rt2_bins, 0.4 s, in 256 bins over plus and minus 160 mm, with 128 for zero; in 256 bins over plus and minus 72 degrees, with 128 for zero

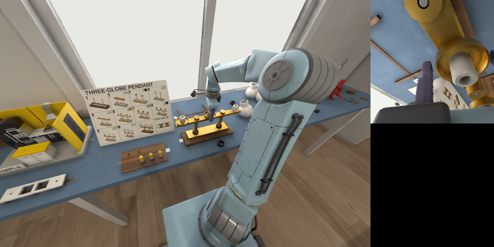R 488 -135 1018, 0 0 -100, -94 34 0, 71. Base. Camera 18 158 1429, 69 -23 -69, -32 -95 0

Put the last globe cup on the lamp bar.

0 128 128 161 128 128 128 2 128 128 128
